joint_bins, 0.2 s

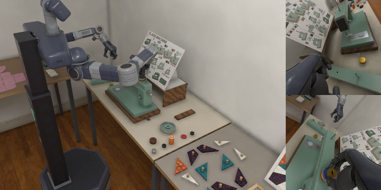R joints 56 99 -91 87 126 -64 -50, 493 -185 1045, -1 -1 -100, 27 96 -1, 21, tips 15 30 124, 24 66 125, 6 65 125, -10 40 61, -21 40 55. L joints 65 73 -79 76 103 -77 -52, 503 299 950, -9 -5 -99, -50 87 0, 29, tips 16 -16 107, 16 -78 108, 6 -43 74, -10 -40 66, -21 -39 59. Torso joints 591. Base. Camera -303 -1429 1879, 45 70 -56, 84 -54 1

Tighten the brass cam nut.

141 134 129 159 86 161 219 15 128 129 127 128 127 127 128 127 128 128 128 128 128 127 127 128 128 128 128 128 128 128 77 128 128 128 128 128 128 128 128 128 128 128 128 128 128 128 128 128 128 128
